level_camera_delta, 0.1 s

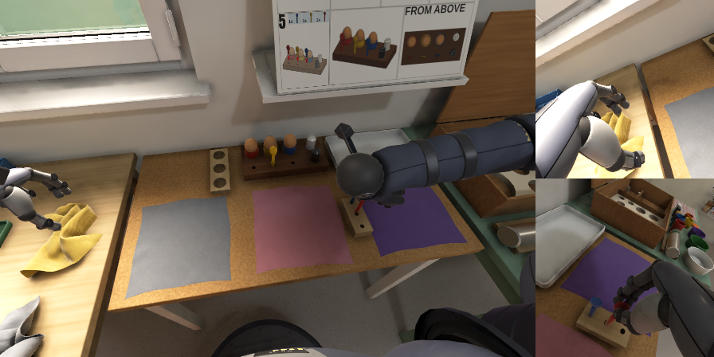R 245 476 326, -1 96 27, 98 -5 21, 2, tips 15 37 124, 24 54 125, 6 54 125, -11 42 56, -22 42 51. L -411 397 238, 16 98 6, 34 0 -94, 65, tips 15 -7 124, 24 -87 125, 6 -87 125, -10 -40 66, -21 -39 59. Base. Head -10 52. Camera 609, 0 79 62, 100 0 0

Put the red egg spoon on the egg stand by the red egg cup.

R488493501500493500498t501511497i499494498m499494497r500500500l500500500 L500500500500500500501t500501500i500500500m500500500r500500500l500500500
